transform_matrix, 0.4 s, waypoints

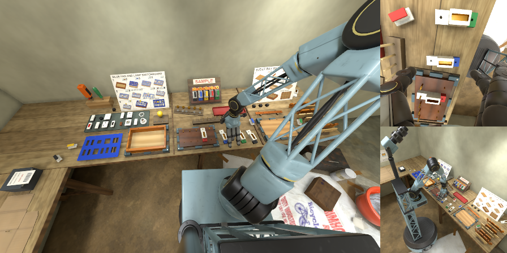R 477 -75 100, -1 0 -100, -98 -21 1, 131, tips 0 -78 176, 30 120 161, 0 76 178, -30 120 161. Base. Head -2 56. Camera 11 200 858, 56 -2 -83, -4 -100 0
matrix: 0.213 -0.977 -0.007 0.477 -0.977 -0.213 0.002 -0.075 -0.004 0.006 -1.000 0.100; gripper: 0.131; thumb: 0.000 -0.078 0.176; index: 0.030 0.120 0.161; middle: 0.000 0.076 0.178; ring: -0.030 0.120 0.161
base: 0.000 0.000 0.000
head: -0.039 0.979

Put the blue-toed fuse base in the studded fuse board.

matrix: 0.210 -0.978 -0.005 0.477 -0.978 -0.210 -0.004 -0.075 0.002 0.006 -1.000 0.090; thumb: 0.000 -0.079 0.176; index: 0.030 0.125 0.156; ring: -0.030 0.125 0.156
